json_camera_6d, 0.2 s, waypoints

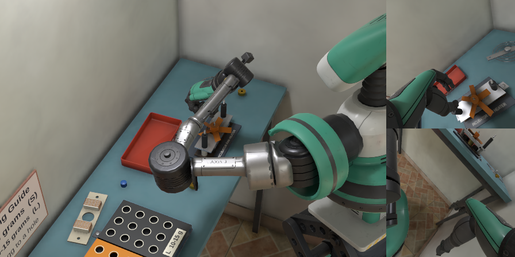R 466 98 1944, 0 71 70, -99 -12 12, 96, tips 15 -12 123, 21 106 124, 4 106 125, -12 107 122, -28 104 102. L 33 -50 1734, 0 71 70, 88 34 -34, 30, tips 15 -24 124, 24 -70 125, 6 -69 125, -10 -40 66, -21 -39 59. Base. Camera 2123, 0 -71 -70
{"right": {"position": [0.466, 0.098, 1.944], "rotation": [-0.172, 0.693, -0.700, -0.985, -0.119, 0.123], "gripper": 0.096, "thumb": [0.015, -0.012, 0.123], "index": [0.021, 0.106, 0.124], "middle": [0.004, 0.106, 0.125], "ring": [-0.012, 0.107, 0.122], "little": [-0.028, 0.104, 0.102]}, "left": {"position": [0.033, -0.050, 1.734], "rotation": [0.479, -0.613, 0.628, 0.878, 0.336, -0.341], "gripper": 0.030, "thumb": [0.015, -0.024, 0.124], "index": [0.024, -0.070, 0.125], "middle": [0.006, -0.069, 0.125], "ring": [-0.010, -0.040, 0.066], "little": [-0.021, -0.039, 0.059]}, "base": [0.000, 0.000, 0.000]}

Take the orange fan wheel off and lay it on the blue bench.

{"right": {"position": [0.466, 0.099, 1.944], "rotation": [-0.172, 0.693, -0.700, -0.985, -0.120, 0.123], "gripper": 0.096, "thumb": [0.015, -0.012, 0.123], "index": [0.021, 0.106, 0.124], "middle": [0.004, 0.106, 0.125], "ring": [-0.013, 0.107, 0.122], "little": [-0.028, 0.104, 0.102]}, "left": {"position": [0.058, -0.043, 1.767], "rotation": [0.423, -0.630, 0.651, 0.906, 0.296, -0.303], "gripper": 0.026, "thumb": [0.015, -0.029, 0.124], "index": [0.024, -0.068, 0.125], "middle": [0.006, -0.067, 0.125], "ring": [-0.010, -0.040, 0.065], "little": [-0.021, -0.039, 0.060]}, "base": [0.000, 0.000, 0.000]}
